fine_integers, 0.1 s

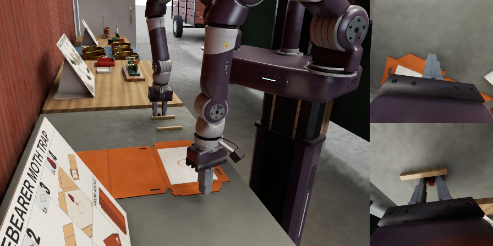R 100 -475 17, -9 -18 -98, 91 -42 0, 29. L 373 64 35, 0 0 -100, 99 -12 0, 0. Base. Camera 890 527 498, -63 -67 -38, -74 67 4
10005,-47504,1721,25500,16233,-2651,2860,37329,6426,3509,23531,20797,44,0,0,0,0

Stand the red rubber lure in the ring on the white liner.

9991,-47516,1717,25487,16213,-2659,1103,37336,6398,3512,23533,20797,47,33,-4,1,4
